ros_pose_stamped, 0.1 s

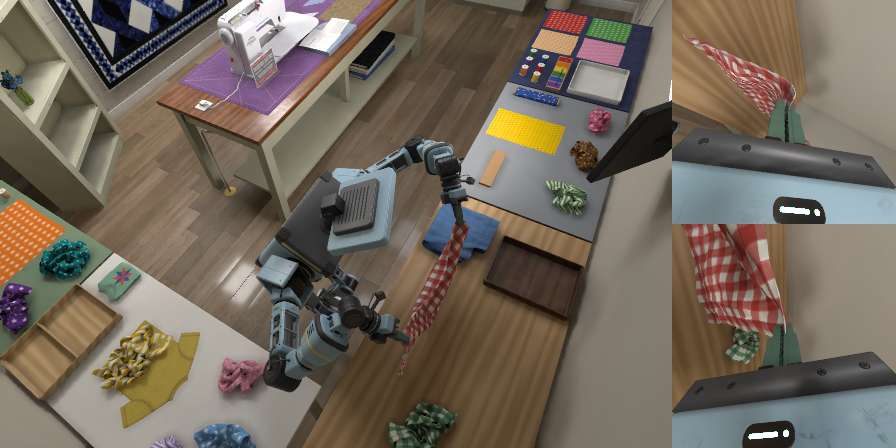R 534 -272 419, 74 20 -64, 61 17 77, 2. L 537 217 415, 54 -54 -64, 45 -46 77, 2. Base. Camera 610 -642 1576, -34 46 -82, 87 49 -8
right_pose: {position: {x: 0.5342, y: -0.2720, z: 0.4188}, orientation: {x: 0.547, y: 0.721, z: 0.337, w: 0.260}}
right_gripper: {position: 0.0020}
left_pose: {position: {x: 0.5366, y: 0.2168, z: 0.4154}, orientation: {x: 0.837, y: 0.347, z: 0.163, w: 0.390}}
left_gripper: {position: 0.0020}
base: {forward: 0.0000, left: 0.0000, turn_left: 0.000}

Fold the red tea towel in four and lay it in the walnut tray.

right_pose: {position: {x: 0.5338, y: -0.2720, z: 0.4190}, orientation: {x: 0.546, y: 0.721, z: 0.337, w: 0.261}}
right_gripper: {position: 0.0008}
left_pose: {position: {x: 0.5360, y: 0.2169, z: 0.4158}, orientation: {x: 0.837, y: 0.347, z: 0.164, w: 0.389}}
left_gripper: {position: 0.0017}
base: {forward: -0.0118, left: 0.0000, turn_left: 0.000}
